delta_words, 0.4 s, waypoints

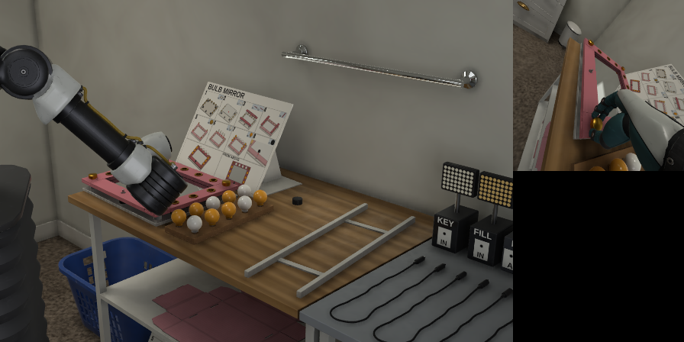R -279 714 1764, 11 99 11, -31 -7 95, 19, tips 14 28 125, 24 61 125, 6 63 125, -11 43 56, -22 42 51. Base. Camera 779, 0 34 94, 100 1 0

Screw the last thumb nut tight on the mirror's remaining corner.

R right 1 up 7 ccw 15 close 16t500508498i500498500m501493497r500500500l501499501 B500500500
